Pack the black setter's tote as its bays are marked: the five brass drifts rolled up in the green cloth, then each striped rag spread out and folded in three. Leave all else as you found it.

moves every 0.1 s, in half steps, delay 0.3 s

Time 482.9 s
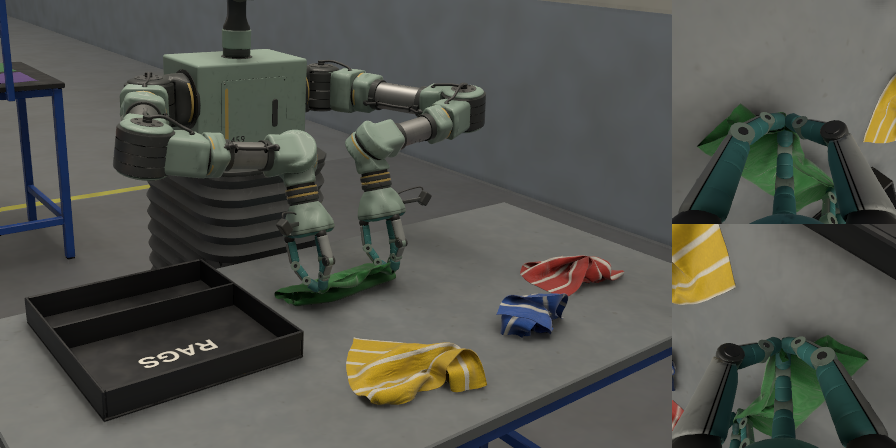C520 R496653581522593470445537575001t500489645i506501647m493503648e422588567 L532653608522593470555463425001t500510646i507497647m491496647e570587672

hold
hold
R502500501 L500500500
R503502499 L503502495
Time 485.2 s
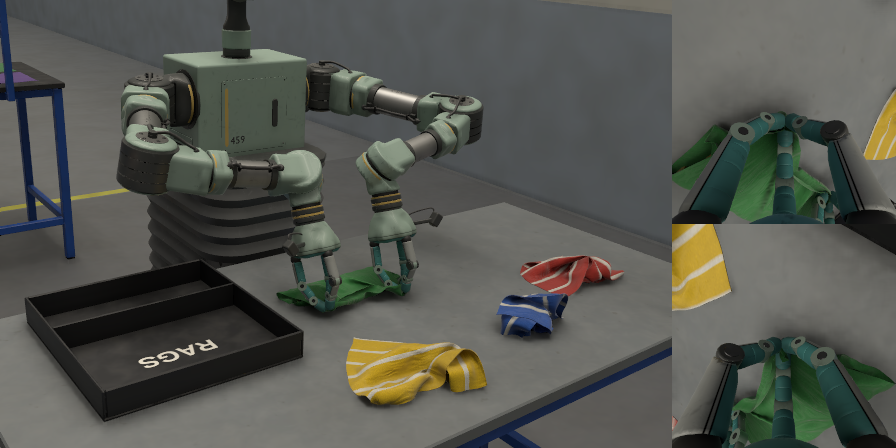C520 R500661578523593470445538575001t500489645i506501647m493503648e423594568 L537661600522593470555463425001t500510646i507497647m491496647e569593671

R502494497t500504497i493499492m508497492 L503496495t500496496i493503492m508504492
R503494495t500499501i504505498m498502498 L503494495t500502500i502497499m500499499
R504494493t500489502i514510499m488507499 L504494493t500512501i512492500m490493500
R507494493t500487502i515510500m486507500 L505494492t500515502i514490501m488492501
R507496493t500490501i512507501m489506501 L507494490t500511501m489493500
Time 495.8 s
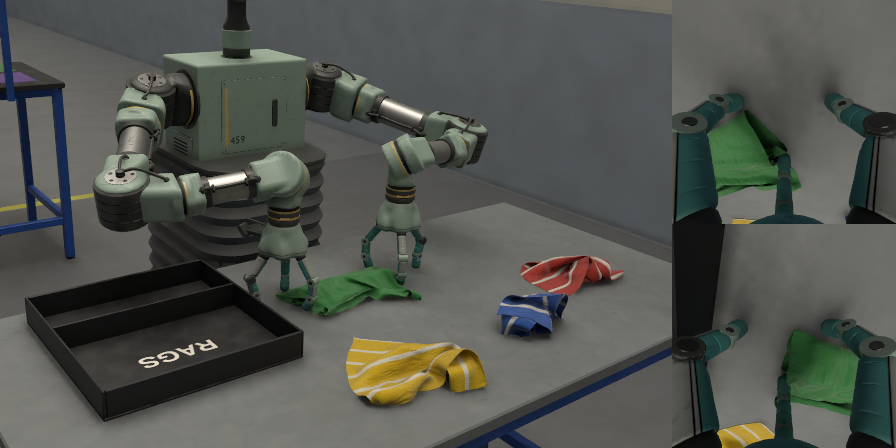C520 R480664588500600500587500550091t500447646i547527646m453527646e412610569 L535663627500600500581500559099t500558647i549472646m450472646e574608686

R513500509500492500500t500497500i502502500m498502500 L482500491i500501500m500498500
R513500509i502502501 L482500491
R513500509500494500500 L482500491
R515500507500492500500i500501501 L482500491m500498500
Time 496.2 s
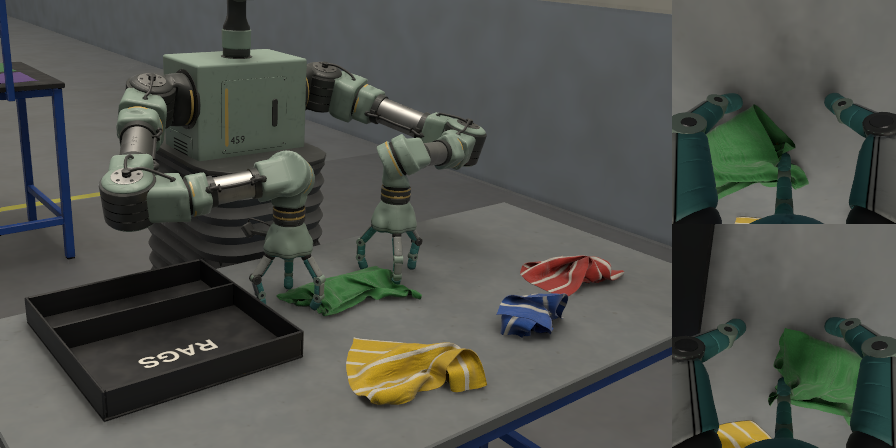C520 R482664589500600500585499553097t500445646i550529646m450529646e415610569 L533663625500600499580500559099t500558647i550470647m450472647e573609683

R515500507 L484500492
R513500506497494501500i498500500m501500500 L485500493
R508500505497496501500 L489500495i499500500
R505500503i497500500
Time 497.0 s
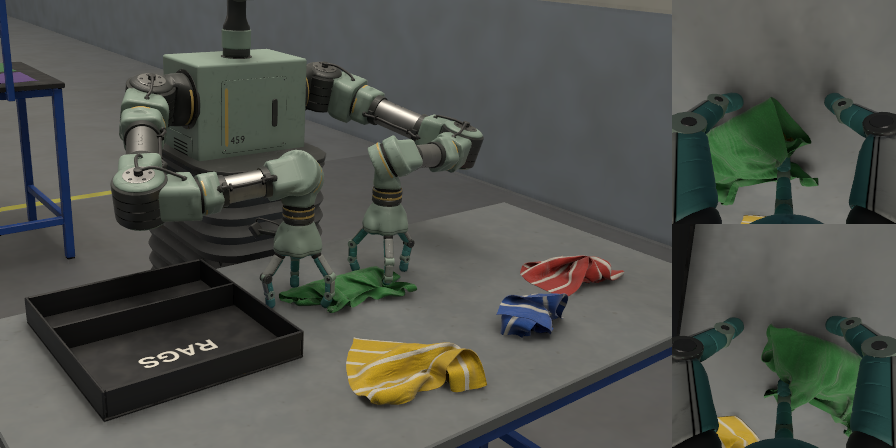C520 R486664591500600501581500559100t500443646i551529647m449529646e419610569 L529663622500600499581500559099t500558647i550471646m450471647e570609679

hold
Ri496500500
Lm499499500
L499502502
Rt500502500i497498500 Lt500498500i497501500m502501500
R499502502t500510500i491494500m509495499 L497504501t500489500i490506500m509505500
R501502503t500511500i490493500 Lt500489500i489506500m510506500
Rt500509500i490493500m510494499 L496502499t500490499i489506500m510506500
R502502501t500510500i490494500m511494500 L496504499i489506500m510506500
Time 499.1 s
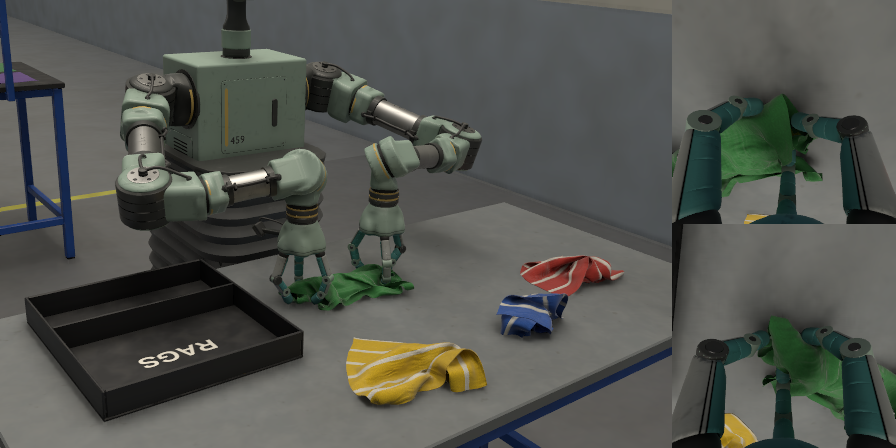C520 R488663592501600500581499559043t500473646i528514647m473514647e421610570 L527663621500600499581501559045t500514639i535489645m460487646e569609677

R502502504t500514494i477490490m523489490 L497506501t500502502i474504493m529505493
R502502504t500504499i483494494m515496495 L494506501t500505504i478501496m524502496
R502502504t500498502i490499498m508501498 L494504501t500508504i484499498m519498498
R502502504t500496503i494501500m506503500 L493504500501502498500t500506503
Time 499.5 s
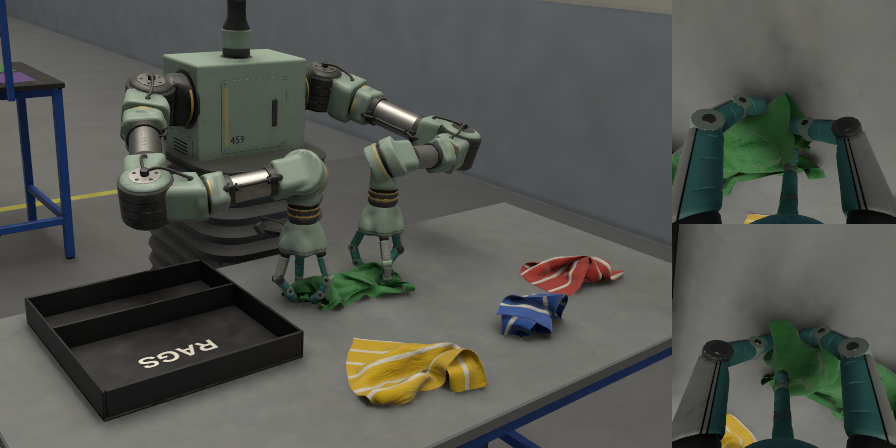C520 R488664592500600500581500559029t500484643i525511645m478508645e422610570 L526663620500600500580501559042t500511639i534491645m461490645e569609676

R504504505t500496503i496503501m504504501 Lt500502501i482499497m520499497
R504502505t500496502i497503501m503506501 L494504498t500499500i481500497m521499497
R499498502t500498501i496503500m503506501 L499498502500500500500t500497499i480501496m523500496
R497498501i495502500m504506501 Lt500497499i478501496m524500496
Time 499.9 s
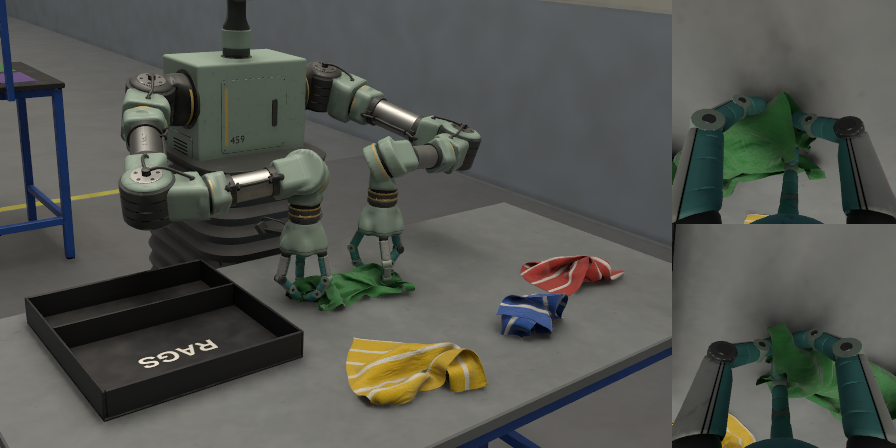C520 R489664593500600500581500559021t500485643i520507644m481504643e422610570 L526663620500600500580500560047t500518644i535491645m460490646e569609676

Rt500501500 Lt500497499i477502495m525501495
Lt500497499i476503494m526502495
Lt500497499i474504493m527503494
Rt500499500m503505500 Lt500496498i473505492m528504493
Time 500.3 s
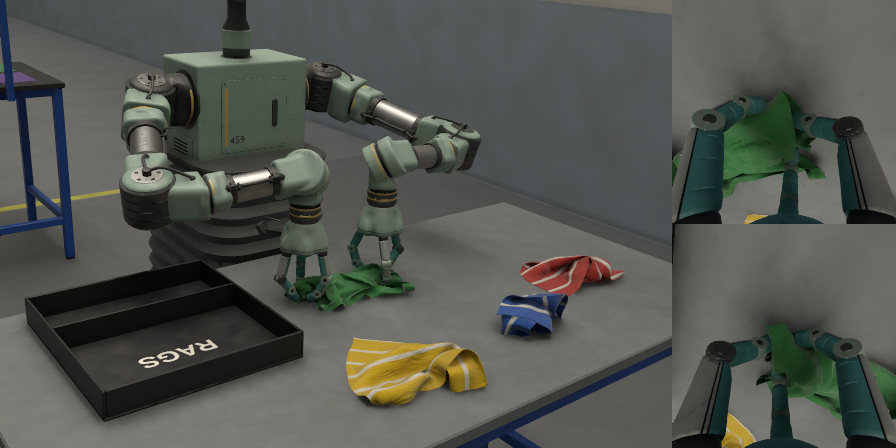C520 R489663593500600500581500559024t500482645i521509645m481504644e423610570 L526663620500600500580500560046t500516643i535491646m461490646e569609676

Rt500499501i496501500m502505501 Lt500496498i472505491m530504492
Rt500498501i497502500 Lt500495497i471506490m531505491
Ri498502500m501506501 L497500501t500495497i469507490m532506490
R504500505 L496500499t500494497i468507489m533506490
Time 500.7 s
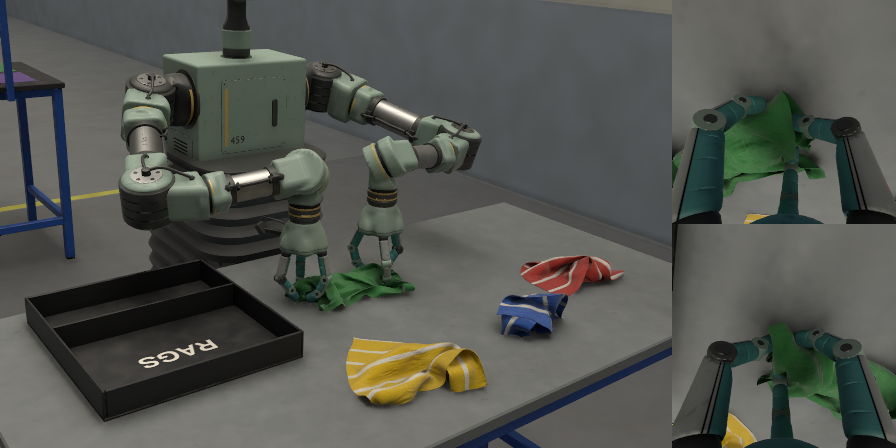C520 R489663592500600500581500559024t500483645i521509646m481505645e422610570 L526663620500600500580500560044t500514642i535491646m461490646e569609676

R506500506 L494502498t500494497i467508488m534507489
R507500507 L492502497t500493497m535507489
R507500507t500503499i493498498m506503499 L491500496t500492496i466508487m536507488
R507500507t500508497i487495495m512501497 L489500495t500491495i464509486m537507487
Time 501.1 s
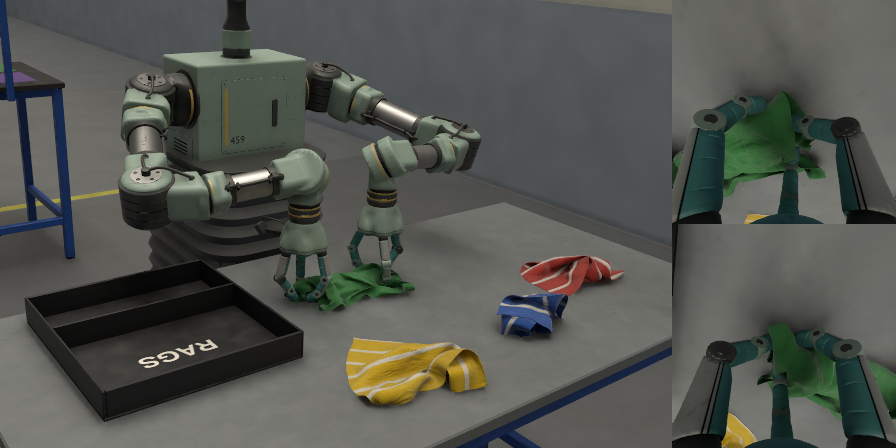C520 R489663592500600500581500559026t500481646i522510646m481505645e422610570 L526663620500600500580500560043t500513642i535491646m461491646e569609676

R508500510t500511495i482493492m516499494 L490502493t500489494i463509485m538507486
R508500510i483494493 L488502492i462509484m539507485
Rt500510496i485496494m514502496 Lt500487493i461509484m540507485
Rt500508497i488498496m511504497 L489500495t500485492i460509483m540507484
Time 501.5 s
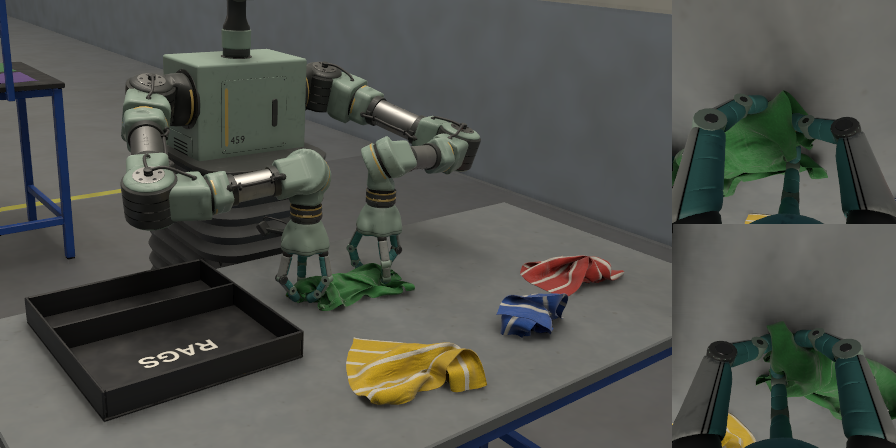C520 R489664593500600500581500558024t500482646i521508646m481502644e423610570 L525663620500600500580500560043t500514642i535493646m462494646e568609675

Lt500485492
Rt500508497m511505498
Ri489499496m510505498 L491500496i461507484m540505485
hold
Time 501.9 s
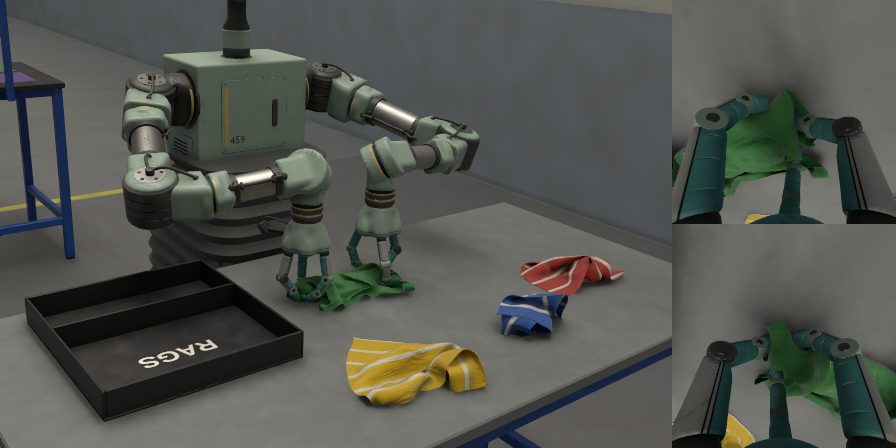C520 R490663593500600499581501558024t500481646i521506645m481500644e424610570 L525663619500600500580500560043t500516643i535495646m462496645e568609674

Rt500508497i489500497
Rm509505499 L491498496
Ri490500497
Rt500507497m508506499
R506500509i491501497 L492500495t500486493i462507485m539505486
hold
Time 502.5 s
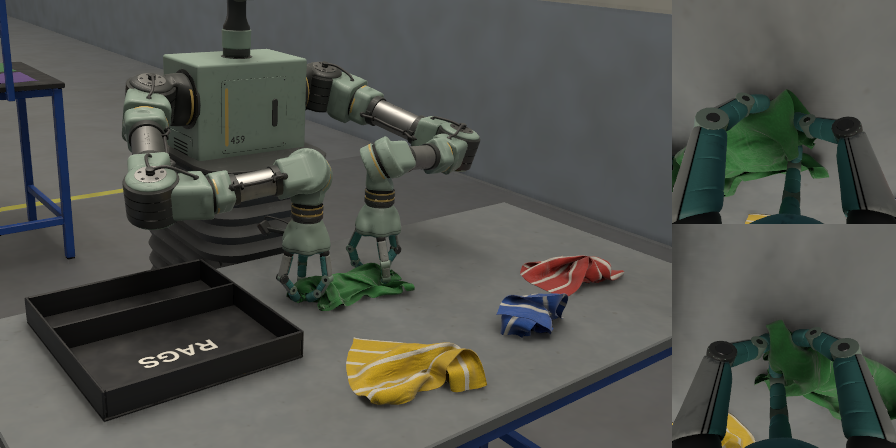C520 R490663593499600499581501558024t500481646i521506646m481500644e424610570 L525663619500600500580500560043t500516643i535495646m462496645e568609674

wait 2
Rt500508497i490500497m509506499
Li463506486m538504487
Lt500486493
hold
Lm537504487
hold
R506500506t500512495i485498495m514504496
Rt500520490i476492487m523498489 L492500497
Rt500526485i468488480m531494481
Rm530494482
Rt500525486
hold
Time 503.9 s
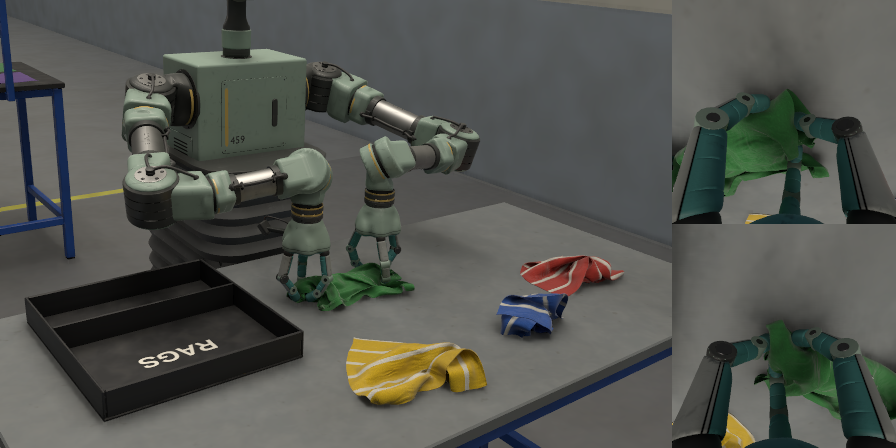C520 R490663593499600499581501558023t500481646i520505645m482499644e424610570 L525663619500600500580500560044t500516644i535495646m462496646e568609674

hold
hold
hold
hold
hold
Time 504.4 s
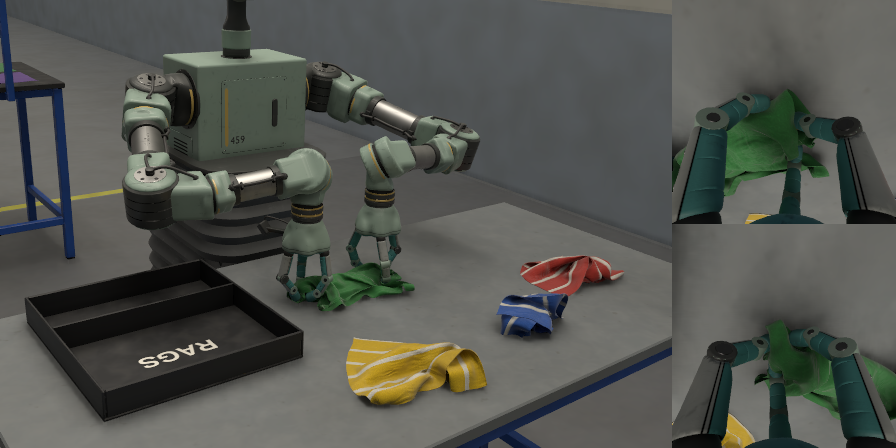C520 R490663593500600500581501559021t500481646i520503645m482499643e424610570 L525663619500600500580500560044t500516644i535495646m462496645e568609674

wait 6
R505498508 L492498497
R505496508
R506494506 L492494497
R507490507 L492492497
R507488507 L492490497
R507486507 L492488497t500486493i465505487
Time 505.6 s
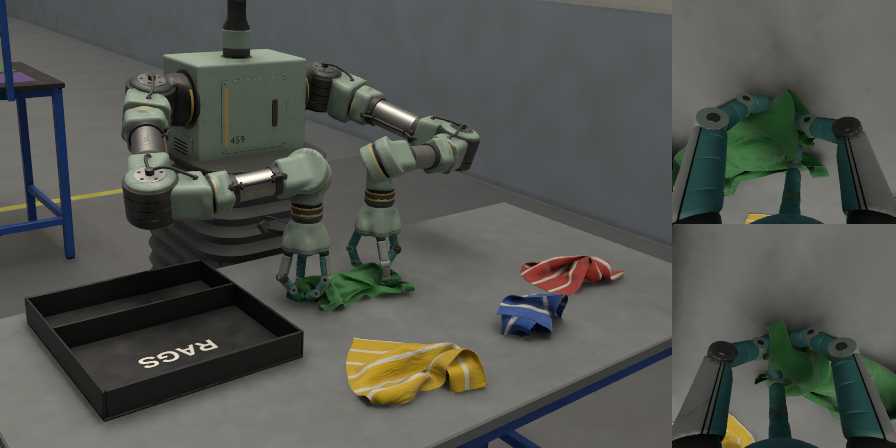C520 R489663593500600500581501559021t500482646i519503644m482498643e424610570 L525663619500600500580500560044t500516644i535495646m462496646e568609674

R506484509 L492486497
R506488506t500519489i472493483m529495483 L494492498t500492496i472501491m531500491
R505486503 L496498502t500495498i479499494m528499492
R503484502t500516490i473493483 L498494503t500503503i484497497m512493499
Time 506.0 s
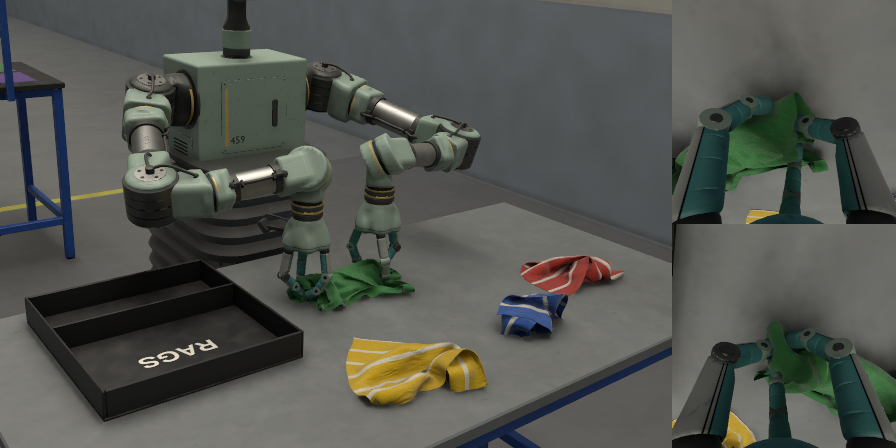C520 R490662593500600500581501559014t500488644i516500643m483498643e424609570 L525661619500600500580500560035t500514643i528498643m465498645e568608674

Rt500515491i473494484m528493484 L498494503t500509506i493492501m504489503
R502486504t500514492i474494485m527493484 Lt500512507i497490503m500487504
Rt500509496i478496488m523494487 L496496502t500509505
Rt500502500i486498493m515496493
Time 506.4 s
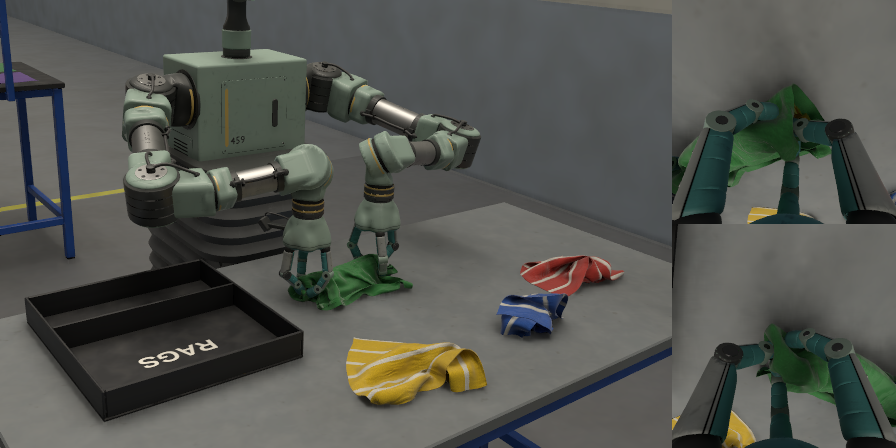C520 R490661594500600500581500559005t500495640i513499642m487500643e424608570 L524660618500600500580500560020t500509642i523497644m478498643e568607673

Rt500500501i489499496m511498495 Lt500502501
R499496502t500499502i490500497m510498496 L500498500
Rt500498502i492501498m508499497
Rt500496503i494502499m506500498
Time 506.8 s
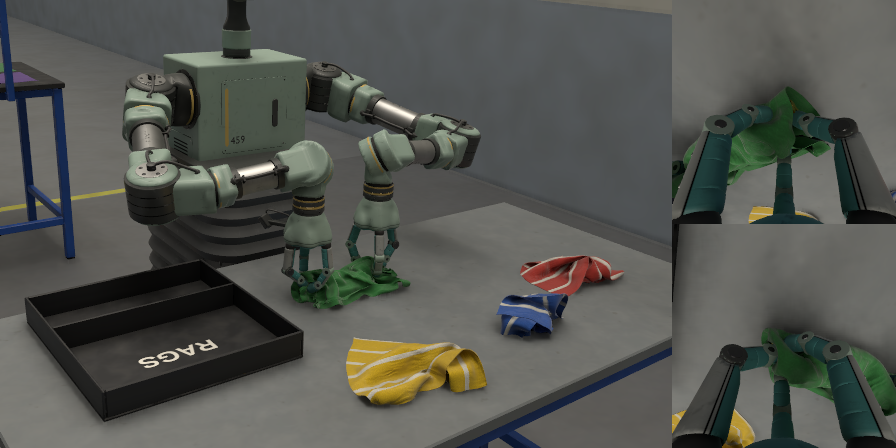C520 R490660594500600500581500559001t500497640i512501643m489502644e425608570 L524660619500600500580500559028t500517646i522490646m478488646e568607673

Rt500495503i495503499m505501499
R499498502t500494504i496503500m503502500
Ri498503500m503502500
Rt500497502m501501500
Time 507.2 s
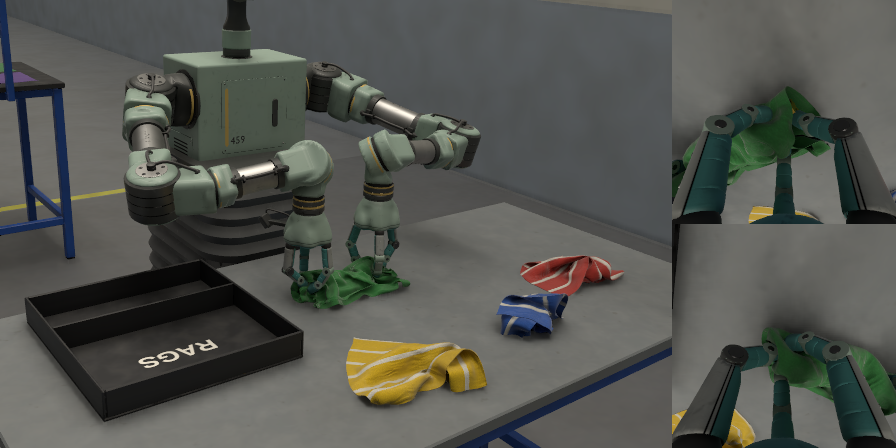C520 R490660594500600500581500559003t500495642i512503645m488503645e425608570 L524660619500600500581500559029t500517646i522489646m478487646e568607673

Ri501501501m500501501
Ri501501501m499501501
Ri502501501
hold
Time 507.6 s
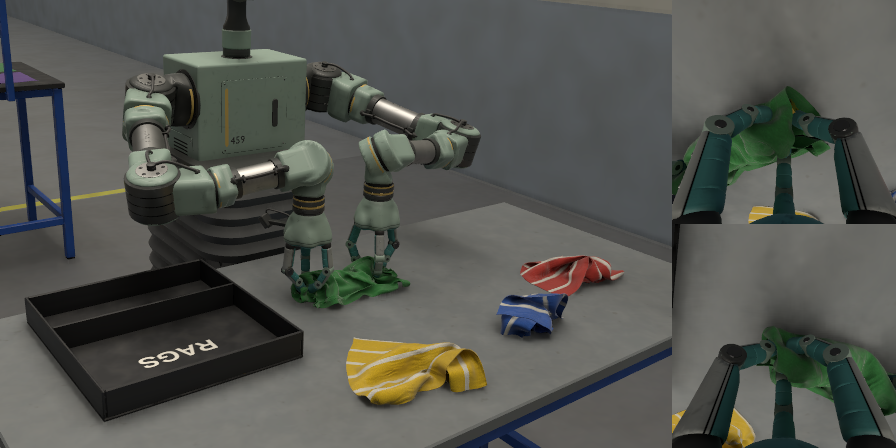C520 R490660594500600500581500559006t500490646i510506645m491505645e425608570 L524660619500600500580500559029t500517646i522489646m478487646e568607673

hold
hold
R497496501t500499501m499501501
Rt500493501i505503501m494504501 L501498503t500506501i501497501m497498501
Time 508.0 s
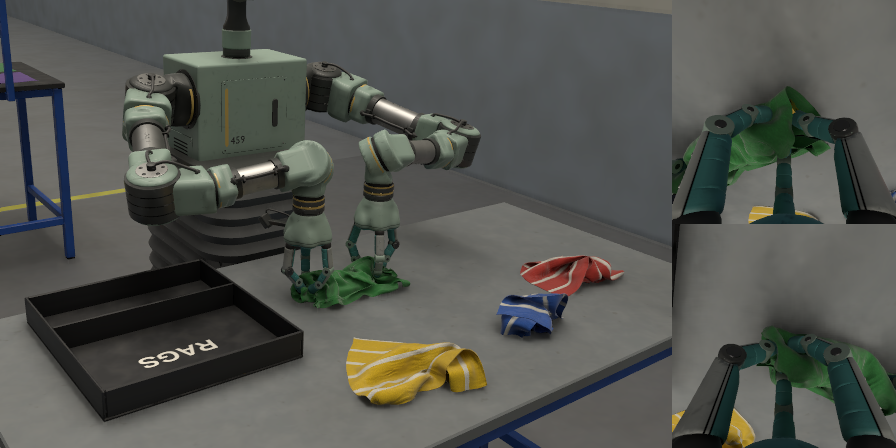C520 R490660594500600500581500559008t500490646i512507646m490505646e425608570 L524660619500600500580500559029t500517646i522489646m478487646e568607673

R496496499t500480502i515509502m484510502 L502496504t500516501i508493501m491495501
R496496499t500472500i522513501m477514500 L504496505t500519500i512491500m488493500
R494496498t500477500i519511500m480512500 L504496505t500519500i512491500m489494500
R492496497t500486499m486508499 L506496506
R491496496m494503500 L506496509i504498500
R489496495 L508496510
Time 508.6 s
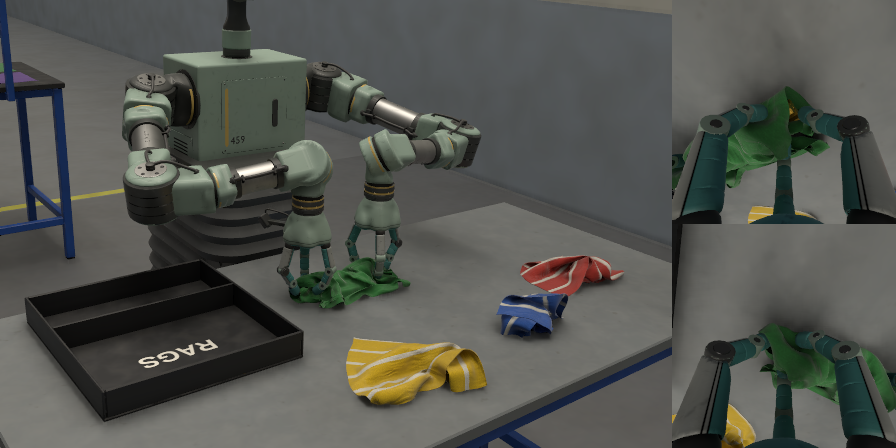C520 R490660593500600500581500559038t500472648i524514647m477513647e424607570 L524659619500600500580500559048t500530647i528484647m471483647e568607673

R487496494 L508496510
R488496492 L511496509
R487494491 L511494509
R487494491 L512494510
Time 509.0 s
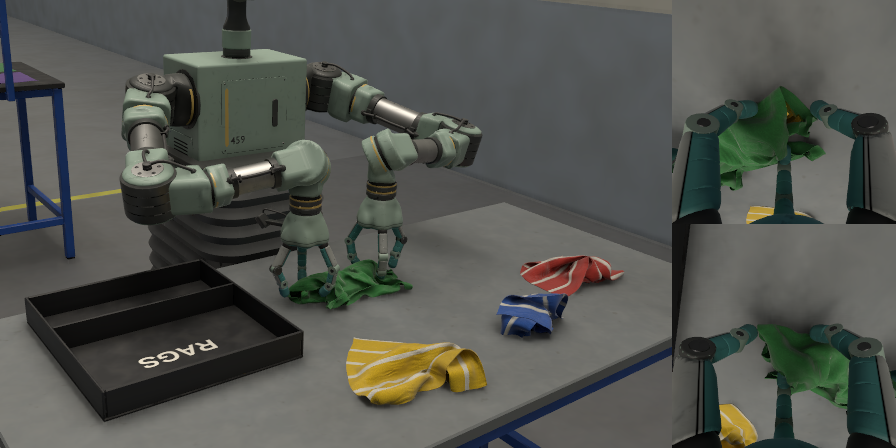C520 R489659593500600500581500559066t500458647i535521647m464520647e422607569 L526659620500600500580500559066t500541647i536480647m465480647e569606675

R485494493 L511494512
R485492493 L513492513
R485490493 L511490512
R485490493 L512490510
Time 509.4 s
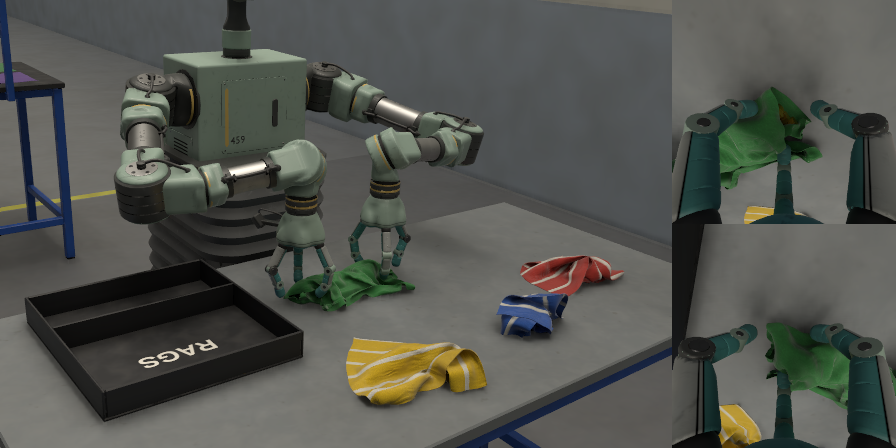C520 R487659591500600500581500559067t500458647i536521647m464520647e421607569 L528659621500600500580500559066t500542647i536480647m464480647e570606677

L507492507
L504494505
R497496501
hold
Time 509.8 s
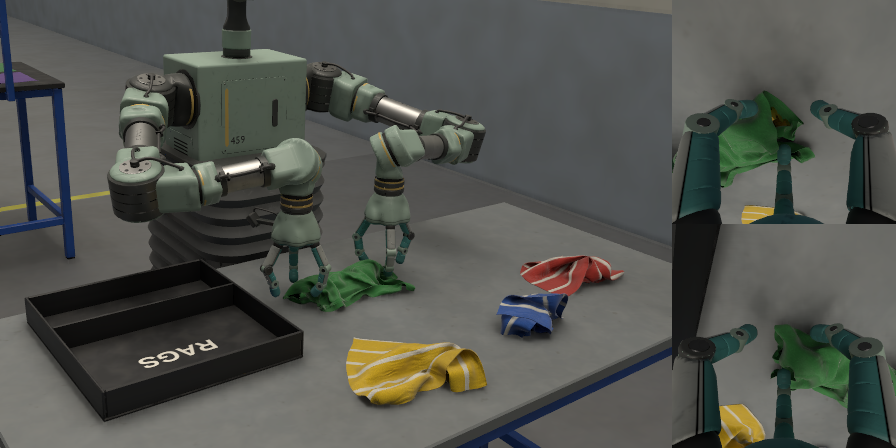C520 R485658590500600500581500559067t500458647i536521647m464520647e418606568 L530658623500600500580500559066t500542647i536480647m464480647e571605679

hold
R497488501500494500500i501501500m499501500 L501488503500506500500i501499500m499499500
R496478499500488500500t500497500i503502500m497502500 L501480506500512500500t500503500i502498500m497498500
R494464498500478500500 L503466507500522500500
R493458500500470500500t500497500i503501500 L500460507500530500500t500503500i503498500m497498500
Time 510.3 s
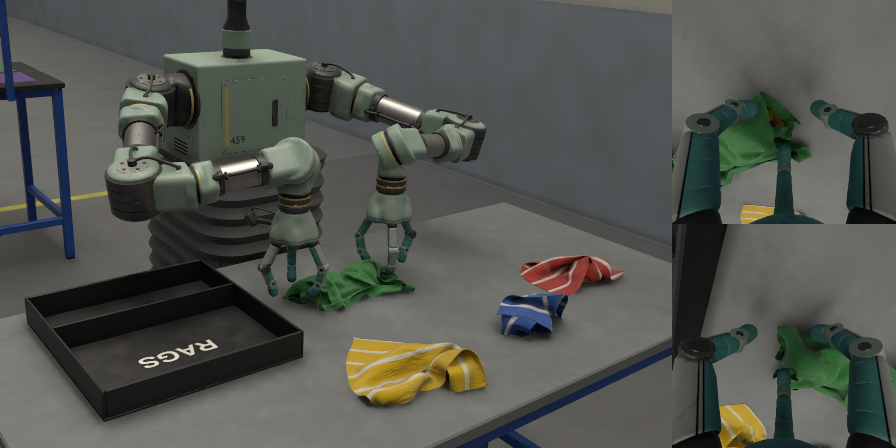C520 R484658589500600500581500559067t500458647i536521647m464520647e418605568 L530657623500600500580500559066t500542647i536480647m464480647e572605679

R494464501500462500500 L499464504500538500500
R498476503500456500500i502501500m498501500 L498476503500542500500t500502500
R499486504500454500500t500499500i501501500m499501500 L496486502500546500500
R501492506500452500500i501501500m498501500 L496492502500548500500i501500500m499499500
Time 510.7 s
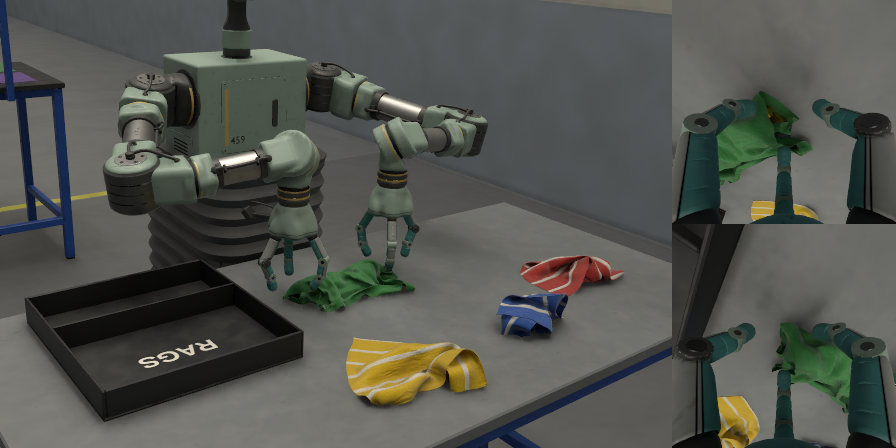C520 R483653589500600500573500569073t500455647i538522647m462522647e417600567 L531653624500600500587500549073t500544647i538478647m462478647e573600680

R501494506500452500500t500499500 L494494501500548500500
R501494506500452500500t500498500i501501500 L493494500500548500500t500501500i502499500m498499500
R503492507500452500500 L493494500500548500500
R503494507500452500500i502501500m499501500 L493494500500548500500t500502500
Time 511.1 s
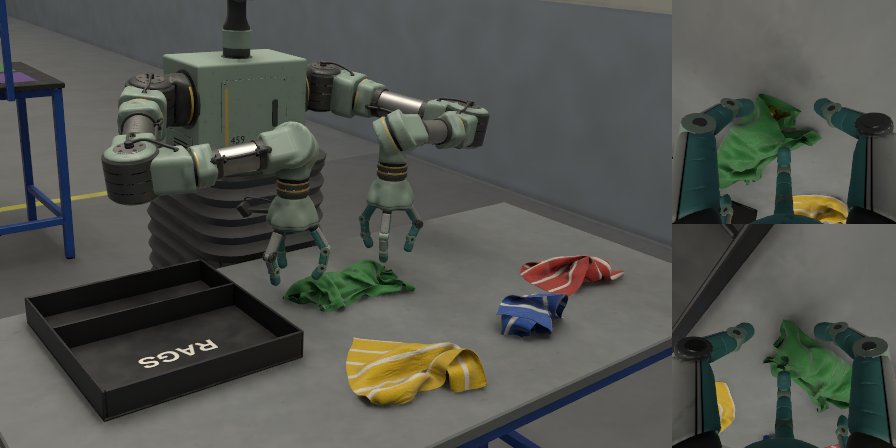C520 R483650589500600500553500585075t500455647i540523647m460523647e417597567 L530651624500600500597500525075t500546647i539477647m461477647e573597679

R502494508500452500500t500499500 L493494500499548502500
R503494507500454500500t500499500m498501500 L493494500500546500500i501499500m499499500
R502494508500454500500 L493494500500546500500
R502496508500452500500t500498500i501501500 L491494499500548500500t500501500i502499500m498499500
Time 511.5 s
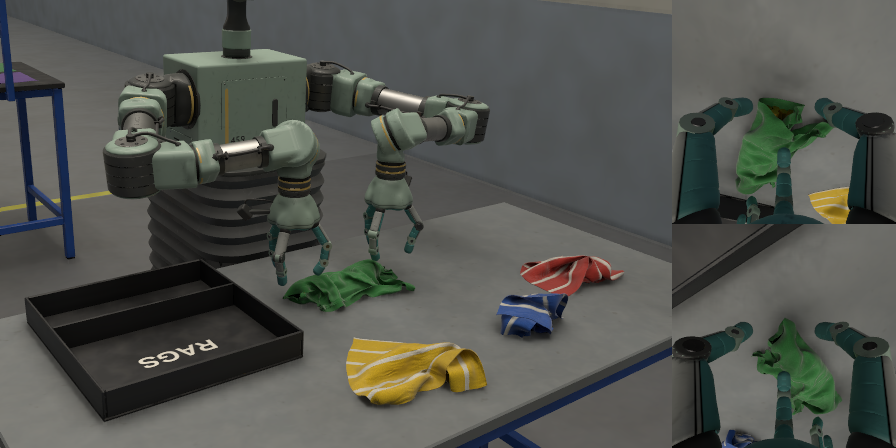C520 R484650590500600500528500596078t500453647i541524647m460523647e418595567 L529650624500600500600500498078t500547647i541476647m459477647e573594678

R503494507500452500500 L491494499500548500500
R503494507500452500500i502501500m499501500 L491494499500548500500t500502500
R502494508500452500500t500499500 L493494500500548500500
R502494508498452499500t500499500m498501500 L493494500500548500500i501499500m499499500
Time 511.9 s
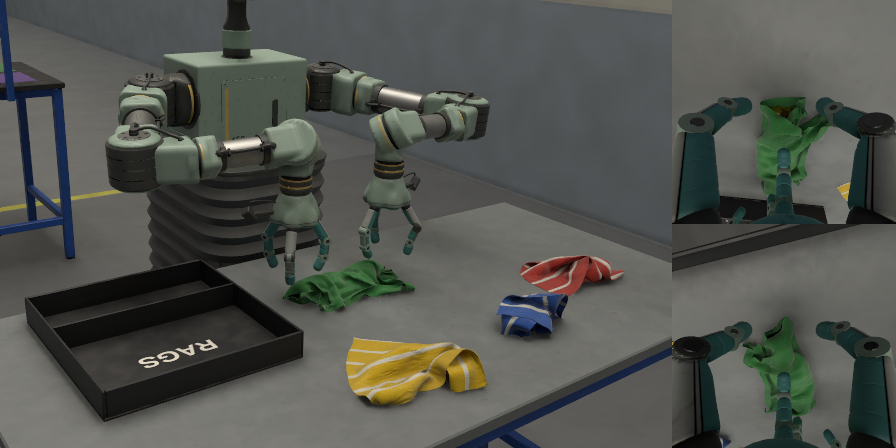C520 R484650591500600500505500600080t500452647i541524647m458524647e419593567 L529649623500600500597500475080t500548647i542476647m459476647e573592678

R502494508498452499500 L493494500499548502500t500501500
R503494507500454500500t500498500i501501500 L493494500499546502500t500502500i502499500m498499500
R503496507500454500500 L493496500500546500500
R503494507500454500500t500499500 L493496500498546499500
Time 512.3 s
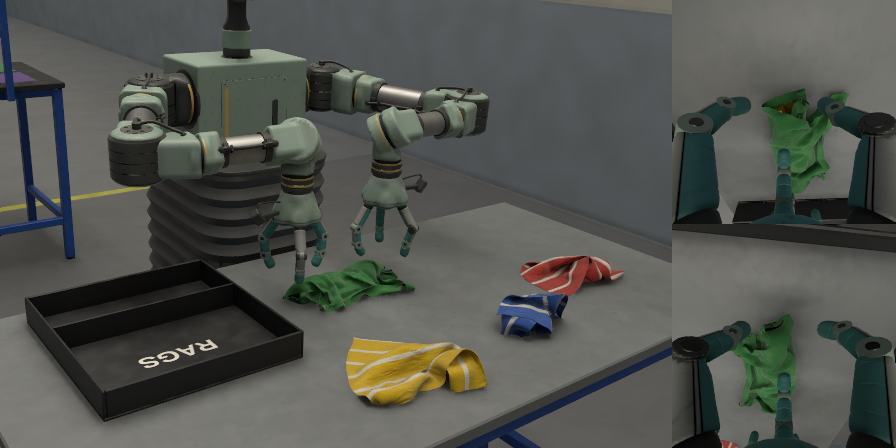C520 R485649592500600500478500597083t500450647i543525647m457525647e420590567 L527649623500600500586500450083t500550647i543475647m457475647e572590677

R503496507500460500500i501500500 L493496500498540499500
R501496506500468500500 L494496501500532500500
R501496506 L494496501
R499496504500490500500 L497496501500510500500
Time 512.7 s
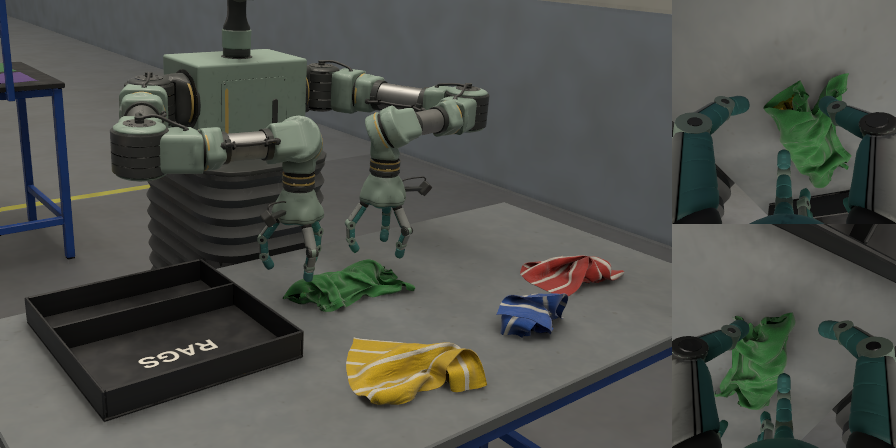C520 R486648593500600500453500588085t500449647i544526647m456525647e420588567 L526649623500600500570500429086t500551647i544474647m456475647e572587676

hold
hold
hold
R499498502t500498500i502501500m498501500 Lt500501500i501499500m499499500
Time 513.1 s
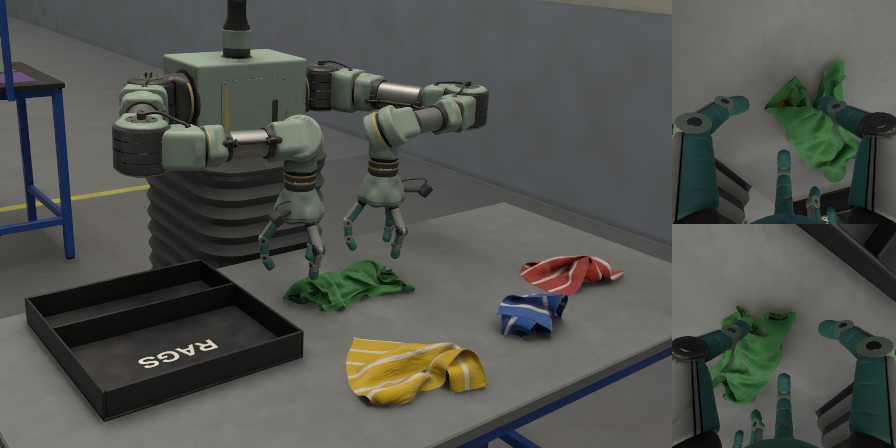C520 R486648593500600500441500581085t500449647i544525647m456525647e421587567 L526648622500600500559500419086t500551647i544474647m456474647e572586675

R497500501 L498502503
R496504502t500496500i503502500m496502500 L497504505t500504500i504498500m496498500
R495508504i503502500 L497508505
R494510506 L495510504
R494512506t500497500i503502500m497502500 L495512504t500503500i503498500m497498500
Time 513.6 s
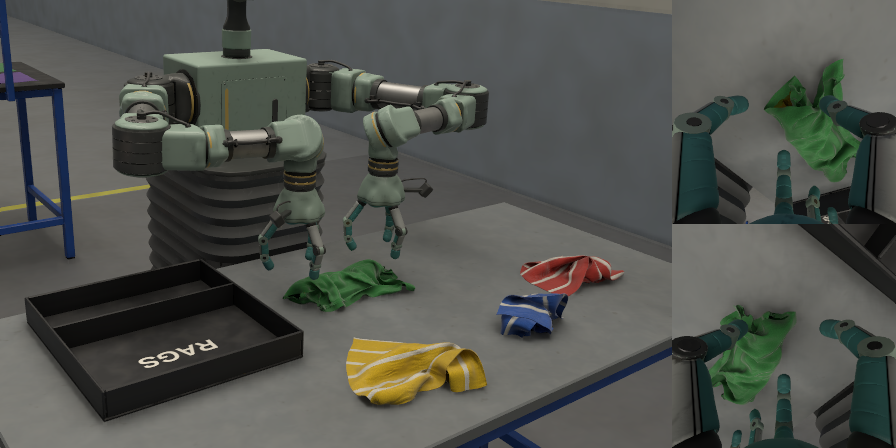C520 R486648593500600500440500580089t500447647i545526647m455526647e421587567 L526648622500600500559500419088t500552647i545474647m455474647e572586675

R492512505t500497500i503502500m497502500 L494512506t500503500m497498500
R493512503 L494512506
R495512504t500498500i502501500m498501500 L494510506t500502500i502499500m498499500
R495512504t500497500i503502500m497502500 L495510504t500503500i503498500m497498500
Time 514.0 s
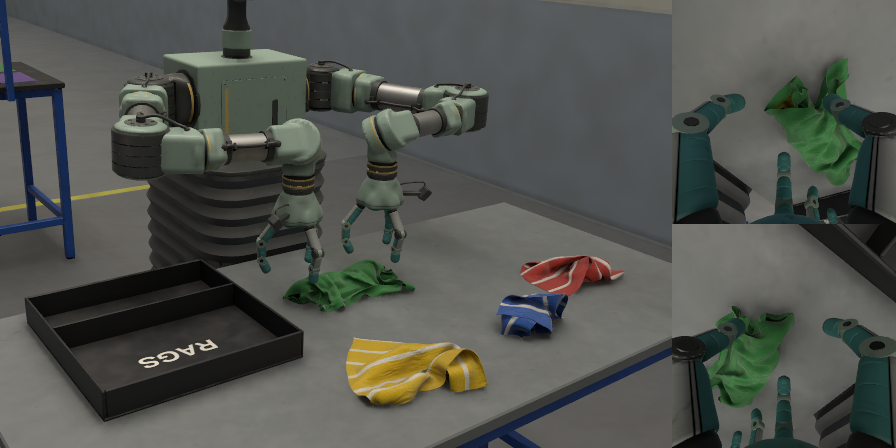C520 R485650594500600500441500580096t500444647i548528647m452528647e421588567 L525650623500600500559500419096t500556647i549472647m451472647e572587675

R495512504498502499500t500497500 L495512504
R495512504i502501500 L497512505m498499500
R495512504 L498514503
R495512504 L498512503
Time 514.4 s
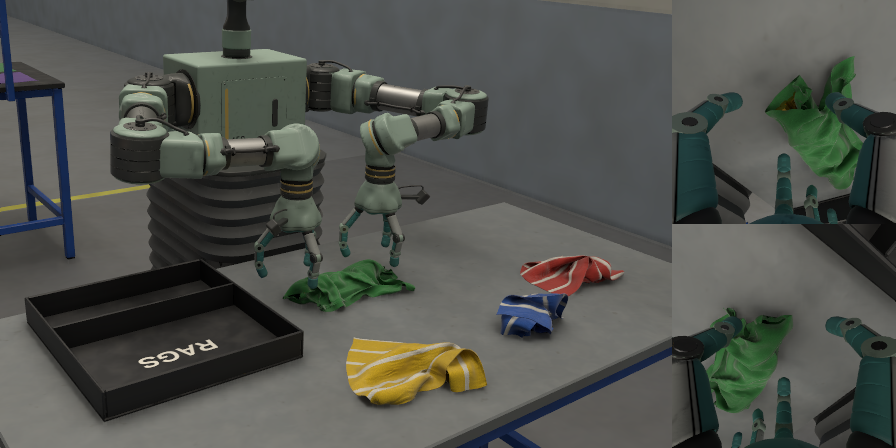C520 R484653594500600500440500580103t500441647i551530647m449530647e420589567 L525653623500600500559500419103t500559647i551470647m448470647e572589675

R496512502 L498514503500498500500
R498512503 L498512503
R498512503 L498512503
R499514502 L499512502
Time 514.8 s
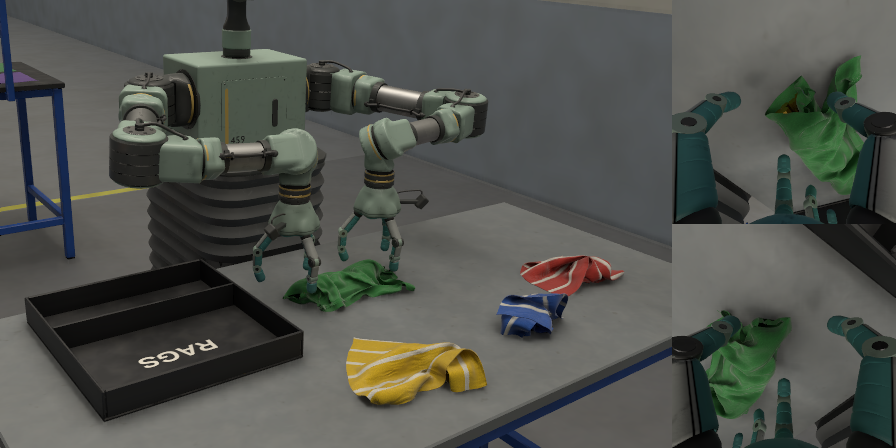C520 R484655594500600500441500581105t500439647i552530647m448530647e420591567 L524655624500600500559500419105t500560647i552470647m447470647e572591675

R499514502 L499514502
R499514502 L499514502
R499512502 L499514502
R499512502 L499512502
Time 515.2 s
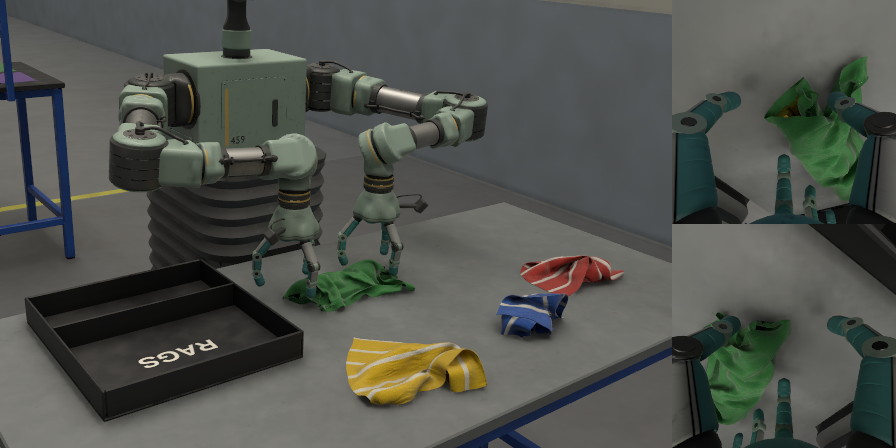C520 R484658594500600500441500581105t500439647i552530647m448530647e419593567 L524657624500600500560500420105t500560647i552470647m447470647e571592675

R499512502 L499512502
R499512502 L499512502
R499512502 L499512502
R499512502 L499512502
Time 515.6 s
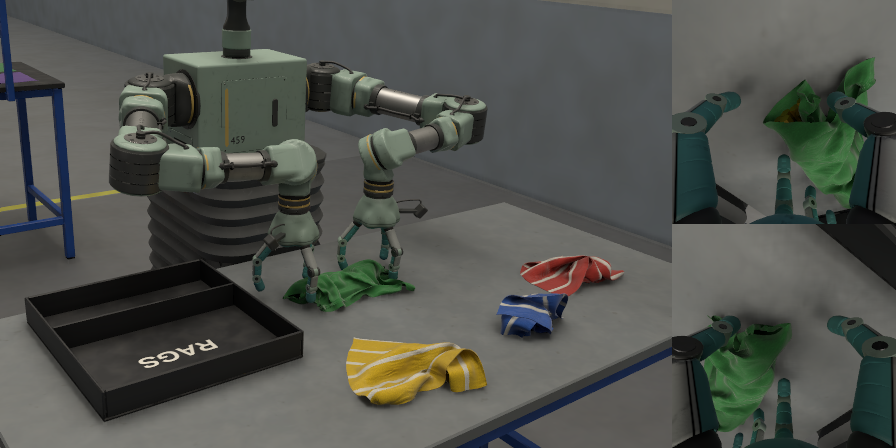C520 R484660594500600500441501581105t500439647i552530647m448530647e419594567 L524660624500600500560500420105t500560647i552470647m447470647e571594675

R499510502 L499510502
R499506502
hold
hold
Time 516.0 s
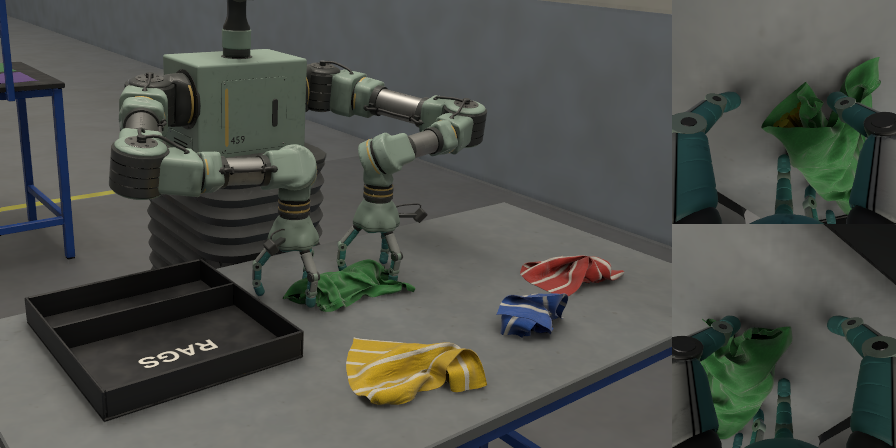C520 R484662594500600500441500581105t500439647i552530647m448530647e420596567 L524662624500600500560500420105t500560647i552470647m447470647e571596675

hold
R499498502 L498498503
R499500502 L498500503500502500500
R501502503503500499500 L496502502
R502502504 L497502501
R506502506 L496502499
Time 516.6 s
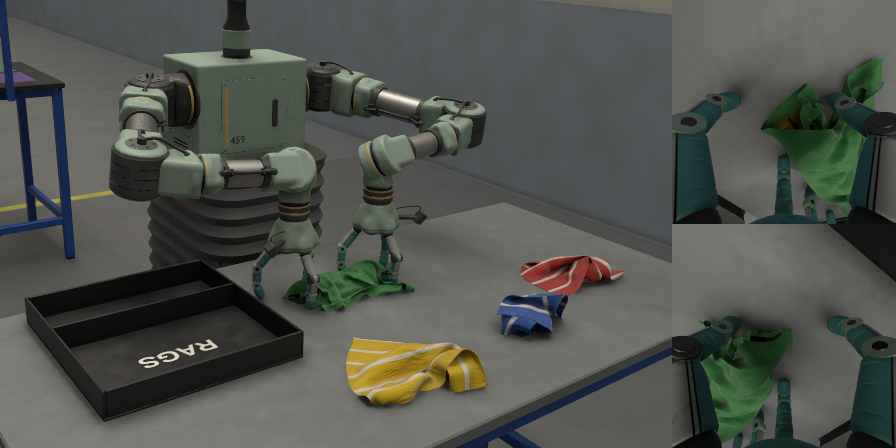C520 R484663594500600500441500581105t500439647i552530647m448530647e419596567 L524663624500600500560500420105t500560647i552470647m447470647e571596675

R509502508 L494502498
R512500510 L492500497
R516500513 L491500496i499500500
R516500513i497500501 L492500495
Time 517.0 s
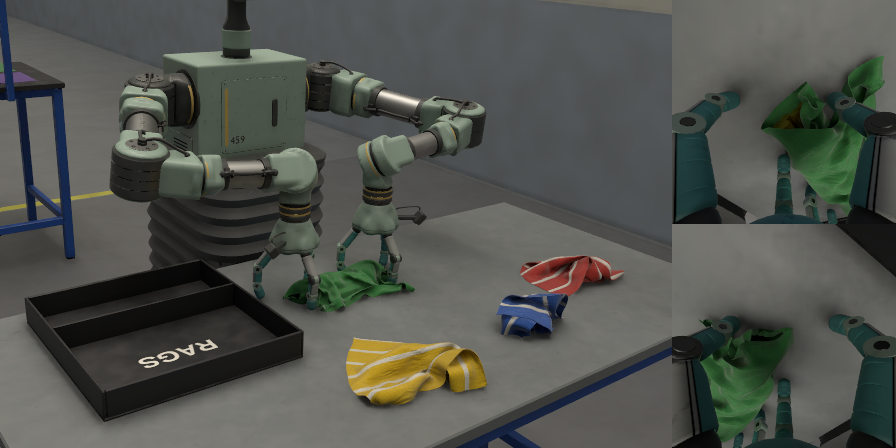C520 R484664595500600501441500581106t500439647i555531646m448530647e420597567 L524663624500600500559500419105t500560647i553470647m448470647e571596675

R516500513 L492500495
R516500513i496499501 L492500495
R516500513m499500500 L491500496i498501500m498500500
R516500513i495498500 L492500497
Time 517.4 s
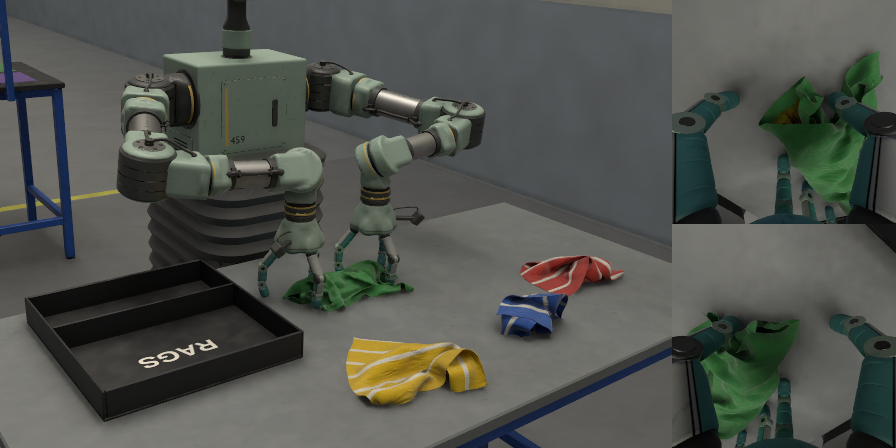C520 R487664596500600501441499581107t500439647i555531646m448531647e422597568 L523663623500600500559500419105t500560647i554469647m448470647e570596674

R512500510i495498500 L492500497
R509500508i495498500
R506500506
hold
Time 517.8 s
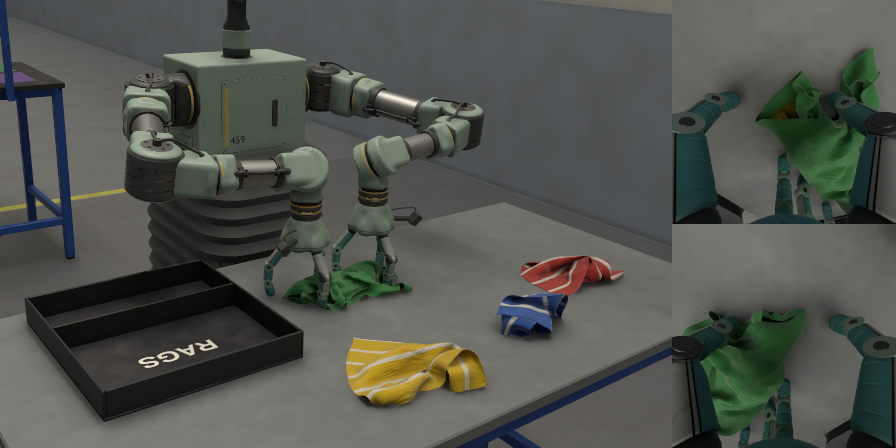C520 R490664598500600501441499581106t500439647i553531646m448530647e426597569 L521663622500600500559500419105t500560647i553470646m447470647e569597673

Lm499499500
Rm499500499
hold
Ri498500501 Li498500500
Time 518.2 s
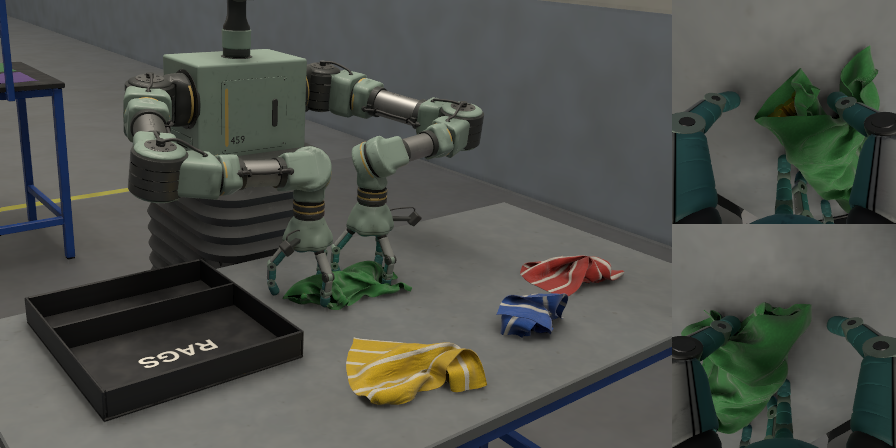C520 R490664598500600501441499581105t500439647i552530646m447530646e427597569 L521663622500600500559500419105t500560647i553470646m447470647e569597672

Rm500500501
Rm500500501
R499502502 L499502502
R499504502t500503500i496498500m502499500 L499504502t500498500i496502500m501501500
Rt500505500m504498500 Lt500495500i495503500m504502500
L500504500
Rt500503500i495497500m504498500 Li495503501m505503500
R500504500m504498500 Li495503501
Ri495497500m504498500 Lm505503501
